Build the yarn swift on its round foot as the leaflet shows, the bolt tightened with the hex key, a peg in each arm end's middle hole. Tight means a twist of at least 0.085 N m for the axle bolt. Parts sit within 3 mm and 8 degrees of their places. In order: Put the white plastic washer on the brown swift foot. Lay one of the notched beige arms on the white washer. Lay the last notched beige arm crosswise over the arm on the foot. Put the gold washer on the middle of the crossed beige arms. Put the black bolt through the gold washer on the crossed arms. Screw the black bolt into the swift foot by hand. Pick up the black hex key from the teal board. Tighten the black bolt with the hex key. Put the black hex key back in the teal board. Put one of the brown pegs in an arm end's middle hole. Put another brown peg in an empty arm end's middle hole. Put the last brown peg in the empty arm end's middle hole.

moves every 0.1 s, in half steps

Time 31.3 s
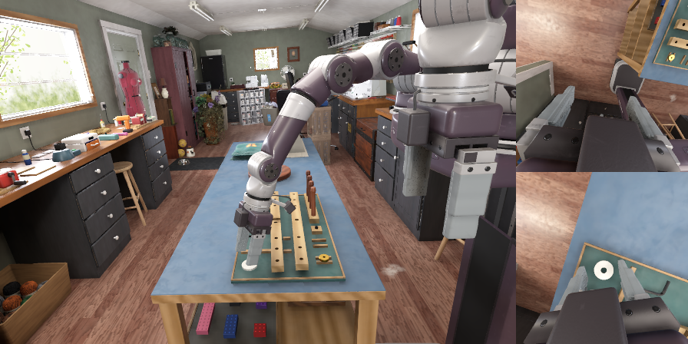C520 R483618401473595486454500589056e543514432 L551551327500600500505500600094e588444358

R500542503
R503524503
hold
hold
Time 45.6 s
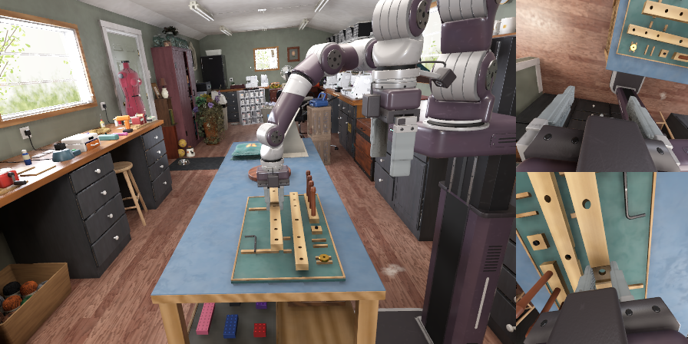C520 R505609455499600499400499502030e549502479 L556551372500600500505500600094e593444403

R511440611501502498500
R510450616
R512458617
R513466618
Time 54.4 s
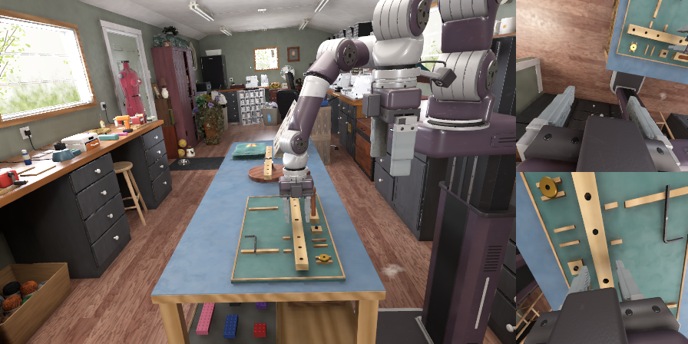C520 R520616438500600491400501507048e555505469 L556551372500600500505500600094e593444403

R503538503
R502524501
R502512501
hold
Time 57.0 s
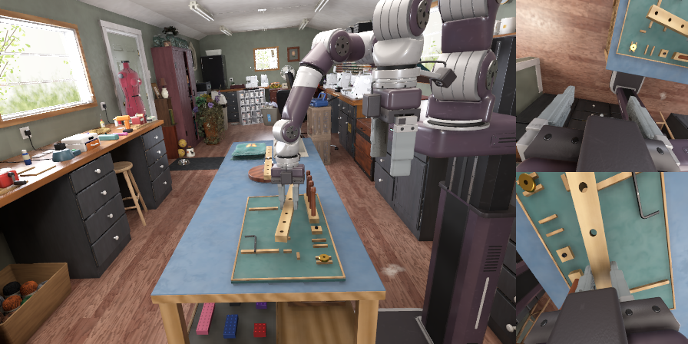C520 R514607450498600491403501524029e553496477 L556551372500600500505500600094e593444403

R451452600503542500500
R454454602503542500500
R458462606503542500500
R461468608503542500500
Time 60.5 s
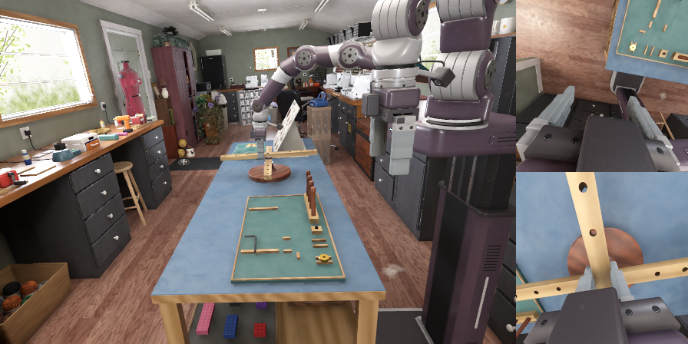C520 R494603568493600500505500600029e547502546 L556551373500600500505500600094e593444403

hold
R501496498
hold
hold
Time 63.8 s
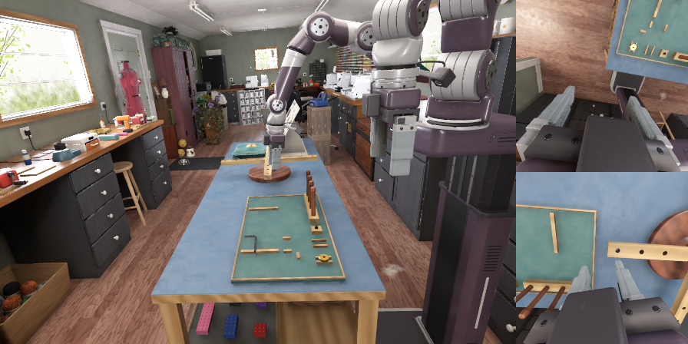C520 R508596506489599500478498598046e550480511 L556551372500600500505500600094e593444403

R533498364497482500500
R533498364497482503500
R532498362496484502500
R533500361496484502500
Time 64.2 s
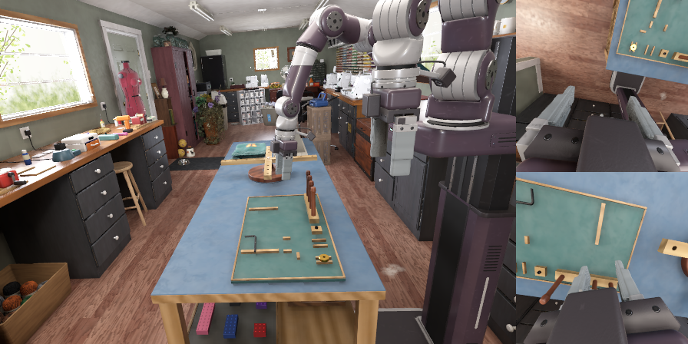C520 R514596478488599498467498594046e554479494 L556551372500600500505500600094e593444403

R532500362496482502500
R532500365496482502500
R533502364496482502500
R533508364496484502500
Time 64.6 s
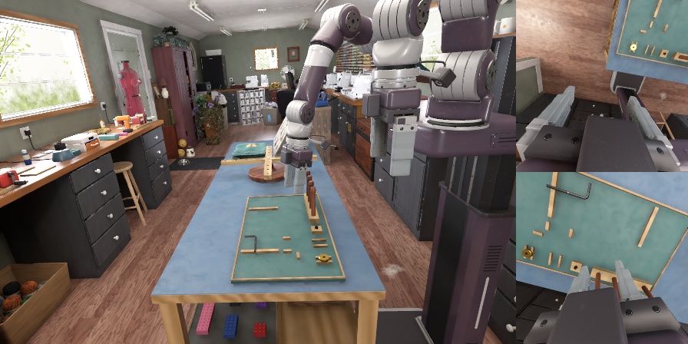C520 R521596450487599495455499590046e560482477 L556551372500600500505500600094e593444403

R532514365496484502500
R532526368496482502500
R531536369496482502500
R531544372496482502500
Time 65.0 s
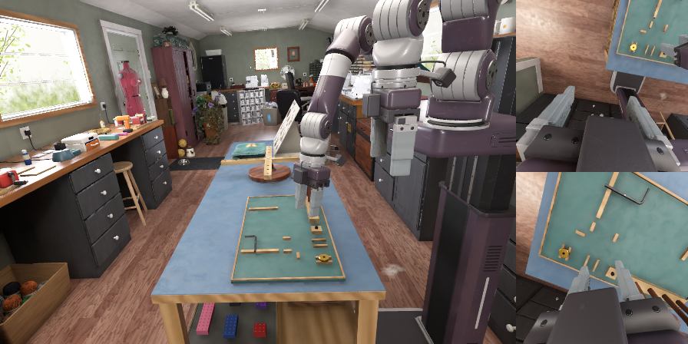C520 R527602422487599493445499584046e565492462 L556551372500600500505500600094e593444403

R530550377496484502500
R526548394496486502500
R521538419496488502500
R514524449496492502500
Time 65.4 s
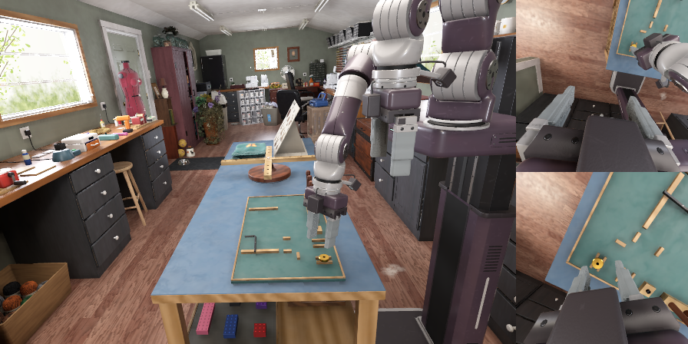C520 R531611402487599490438500578046e570509451 L556551372500600500505500600094e593444403

R508510478
hold
hold
hold
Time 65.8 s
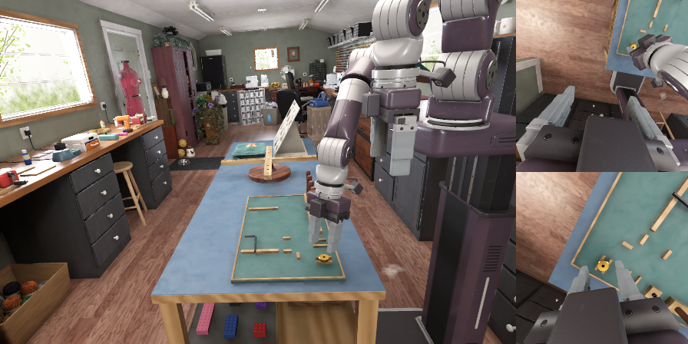C520 R532612401487599489437500578046e571511450 L556551372500600500505500600094e593444403

hold
R503520503499500502496
R503540503
R503544503
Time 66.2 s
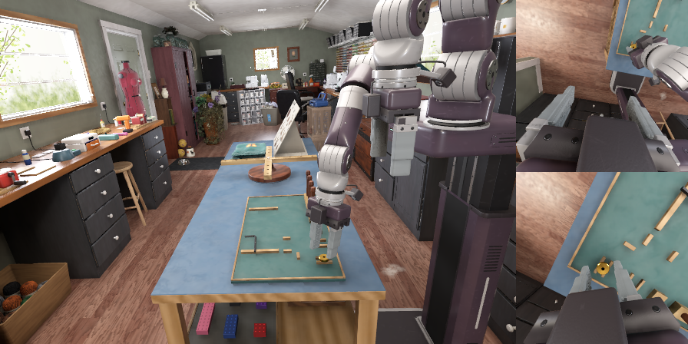C520 R532618401486598489437500578042e571515450 L556551372500600500505500600094e593444403

R502532501
R502518501
R503506503
hold
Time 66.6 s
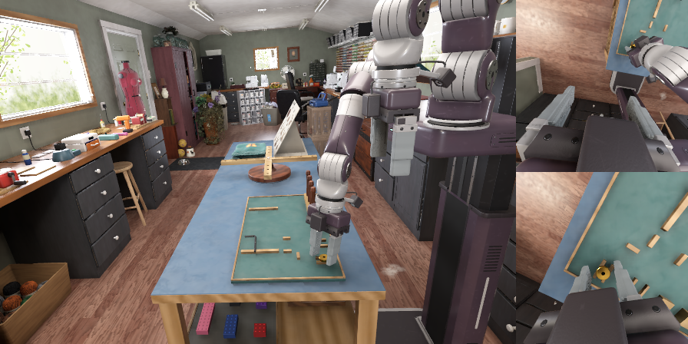C520 R532621401486598489437500578042e571519450 L556551372500600500505500600094e593444403

hold
hold
hold
R500498503
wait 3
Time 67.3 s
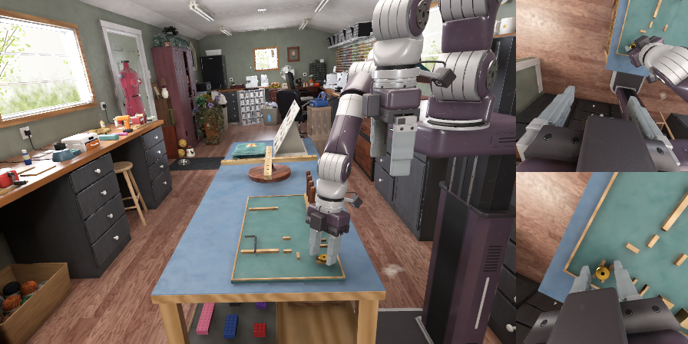C520 R532621401486598489437500578042e570519450 L556551372500600500505500600094e593444403

R503498503500500500460
R503498503500500500460
R503498503500500500472
hold
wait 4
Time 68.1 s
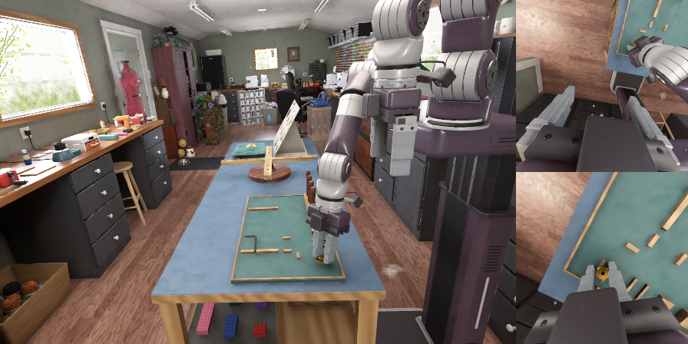C520 R532621401486598489437500578025e570519450 L556551372500600500505500600094e593444403

R501470506
R498444514
R493428549497508500500
R488432589498518499500
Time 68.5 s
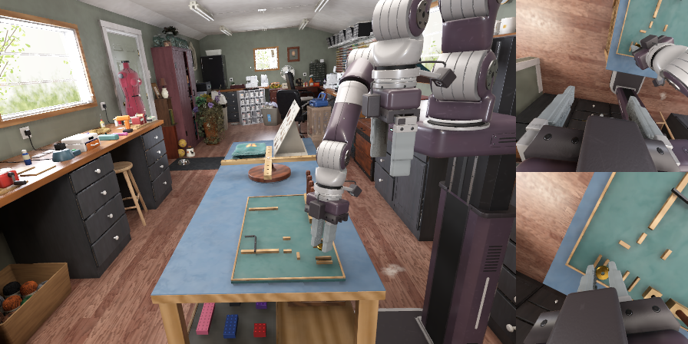C520 R531613405486598488439501579025e570508452 L556551372500600500505500600094e593444403

R482436615500524497500
R480444624501526498500
R479448628501526498500
R479452628501526498500
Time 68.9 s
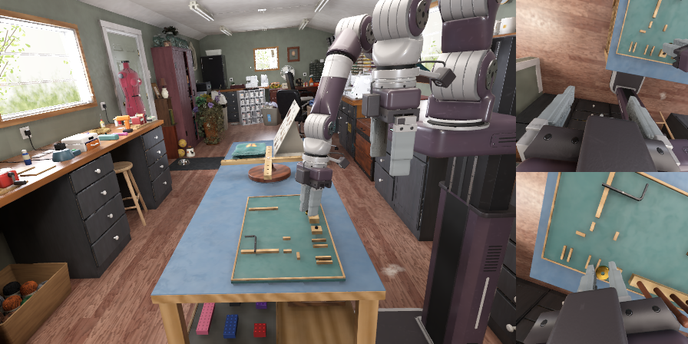C520 R526601429485598489453502588025e566489465 L556551372500600500505500600094e593444403

R480458630501526498500
R481464632503526500500
R479472634503526500500
R478480633503526500500
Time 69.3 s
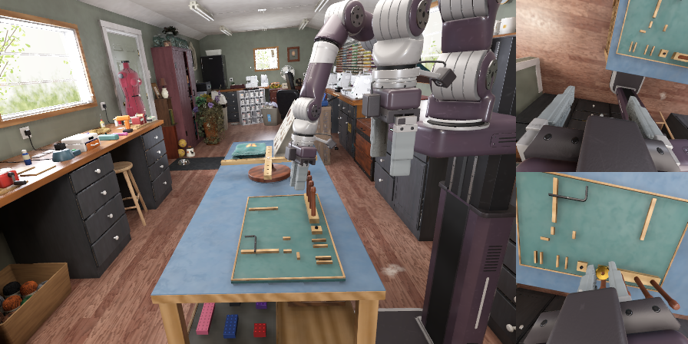C520 R522594456483598492470502595025e562478480 L556551372500600500505500600094e593444403

R477488637503526500500
R477492637503526500500
R480496637503526500500
R478498638503526500500
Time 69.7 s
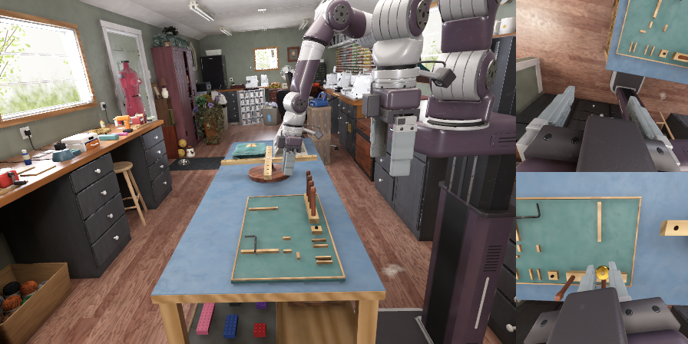C520 R516592483483598496488502599025e558475496 L556551372500600500505500600094e593444403

R480498637503526500500
R478498638503526500500
R478500638503526500500
R477502640503526500500
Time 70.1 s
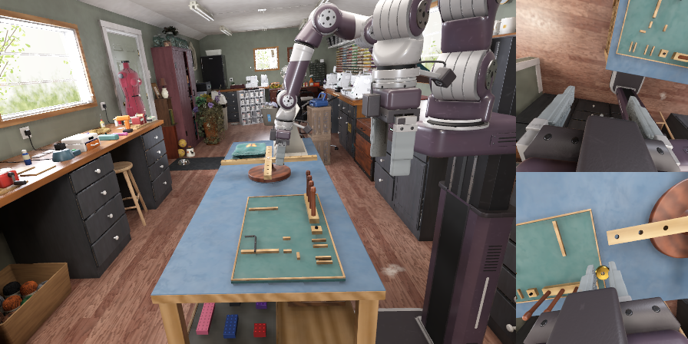C520 R511593511483599500506501600025e555475513 L556551372500600500505500600094e593444403

R477504637503526500500
R478506635504526501500
R480508637504526501500
R480508637502526501500
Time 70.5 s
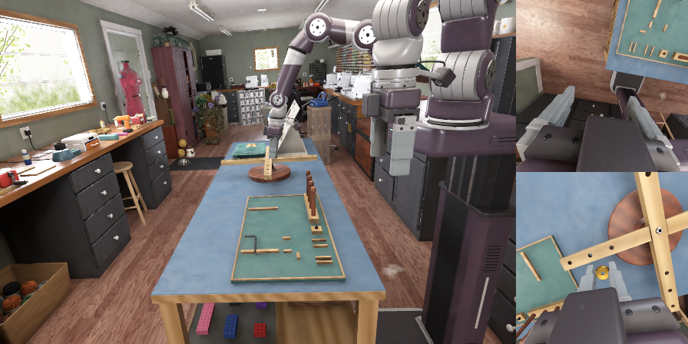C520 R506594539484599504524500597025e553480529 L556551372500600500505500600094e593444403

R479508634502526501500
R480508627502524501500
R484506604502520501500
R490504575502514501500
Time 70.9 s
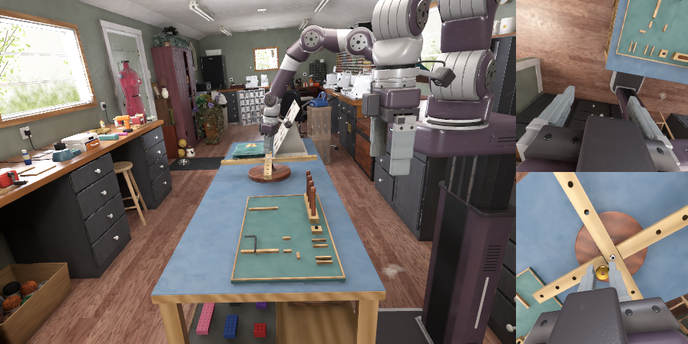C520 R502596564485599506540501592025e553487543 L556551373500600500505500600094e593444403

R495500540
hold
hold
hold
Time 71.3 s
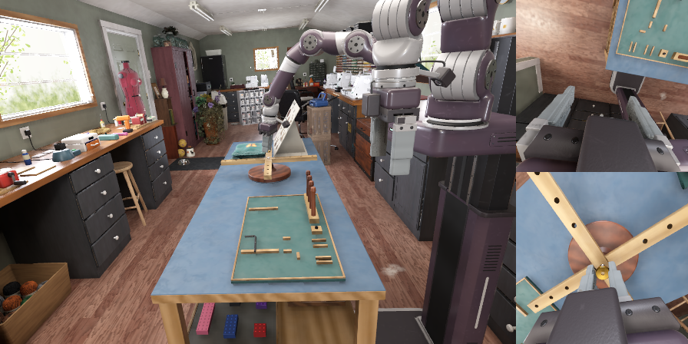C520 R501596569484599507542500591025e553489545 L556551372500600500505500600094e593444403

hold
hold
hold
R501498498
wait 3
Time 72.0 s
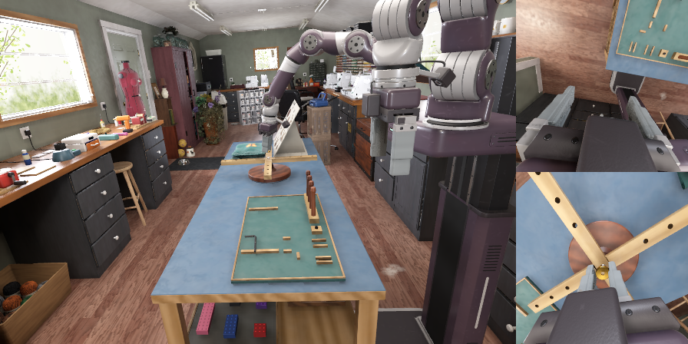C520 R501596569484599507542500591025e553489545 L556551372500600500505500600094e593444403

R504510498
R504524498502502501500
R504528498
R504524498502500501500
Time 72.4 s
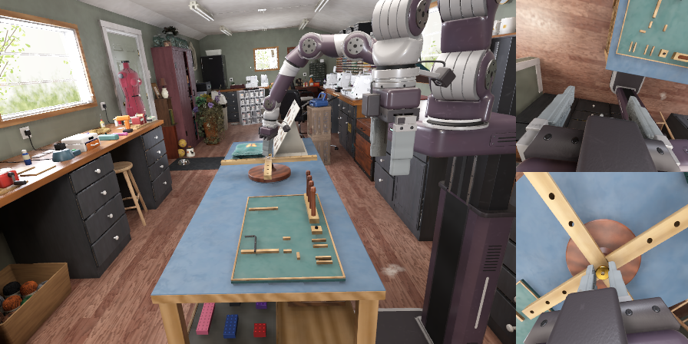C520 R501601569484598508543500590025e552492545 L556551372500600500505500600094e593444403

hold
hold
R503498500
hold
hold
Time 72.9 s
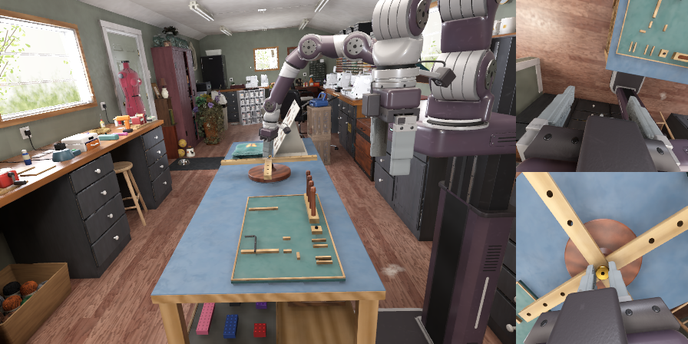C520 R501602569484598508543500590025e551493545 L556551372500600500505500600094e593444403

R501502498
R501506498
R502508501
R502508501
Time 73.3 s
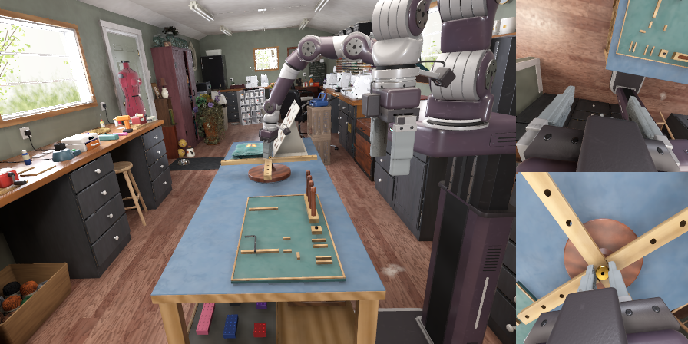C520 R501604569484598508543500590025e551494545 L556551372500600500505500600094e593444403

hold
hold
hold
R501502498500500500515
R501502498500500500513
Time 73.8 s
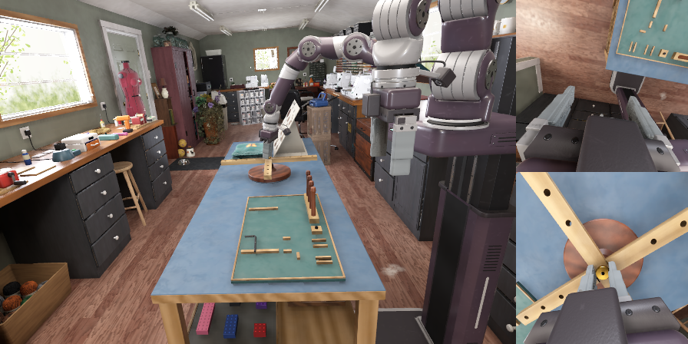C520 R501604569484598508543500590032e551495545 L556551372500600500505500600094e593444403

hold
hold
R503492500
R501472493
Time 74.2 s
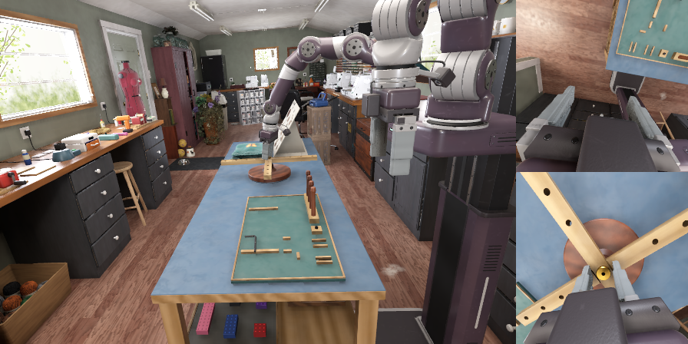C520 R501604569484598508543500590038e551495545 L556551372500600500505500600094e593444403

R497452479498502499500
R487454437496506499500
R479468394493512499500
R483480371491514498500
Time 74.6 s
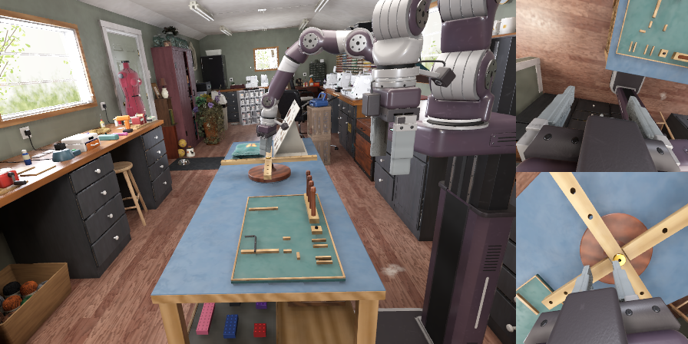C520 R499596557484599506547502588038e551488538 L556551373500600500505500600094e593444403

R492486363491514498500
R507492360491514498500e488476424 Le500502500
R519494362493514496500
R528496364493514496500
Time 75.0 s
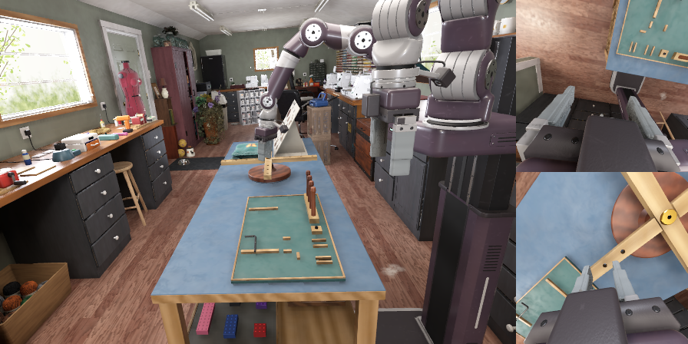C520 R499594528487599503556505583038e549482522 L556551372500600500505500600094e593445403

R533498364491514495500
R535500365491514495500
R535500365494514495500
R535498365494514495500
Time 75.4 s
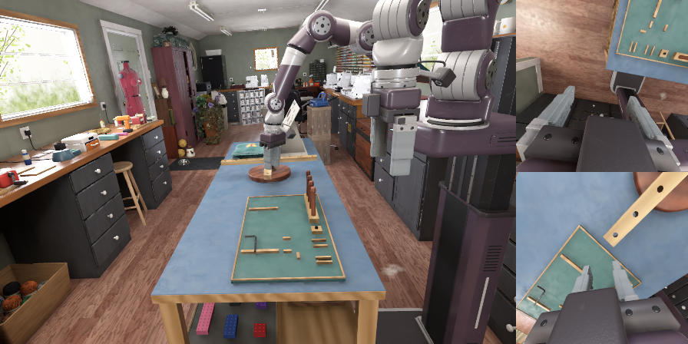C520 R506594500490599500564506577038e551480505 L556551372500600500505500600094e593445403

R535498365494514495500
R535500365495514493500
R535500368497514495500
R534500369497514495500
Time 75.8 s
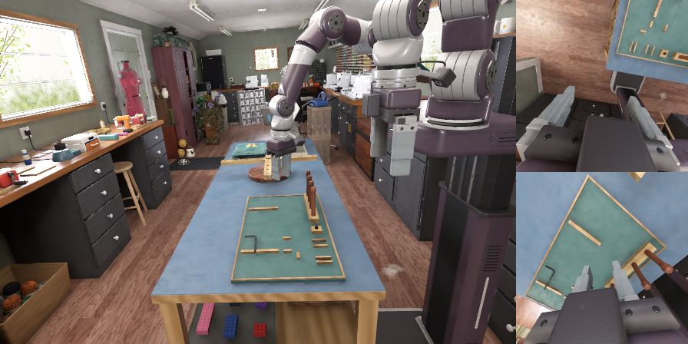C520 R513594472494600499572505570038e554481489 L556551372500600500505500600094e593445403

R537502369497514495500
R544514373497514495500
R553530380499516494500
R564554405501518496500
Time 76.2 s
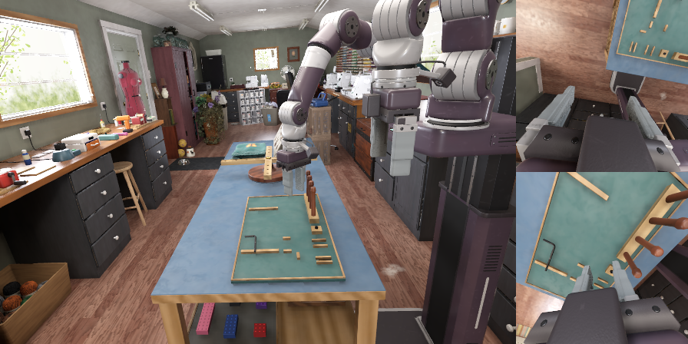C520 R521597446498600499579502561038e559487473 L556551372500600500505500600094e593445403

R569572433501516496500
R562572463500512497500
R545556483498508499500
R525530498
